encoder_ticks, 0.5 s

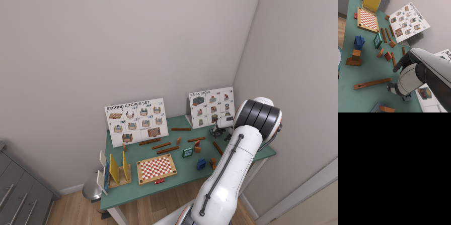R joints 66 40 82 -117 -86 80, 410 -481 109, 4 -3 -100, 75 66 0, 26, tips 22 33 177, 21 100 178, 9 62 105, -14 57 94, -30 55 84. Torso joints 517. Base. Camera 18 114 797, 71 -36 -61, -45 -89 0
2801,2503,2976,720,1064,2964,26,22,33,177,21,100,178,9,62,105,-14,57,94,-30,55,84,517,0,0,2048

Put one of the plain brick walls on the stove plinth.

2681,2423,3103,719,1201,3032,27,22,33,177,22,100,178,9,62,106,-14,57,94,-30,56,84,517,0,0,2048
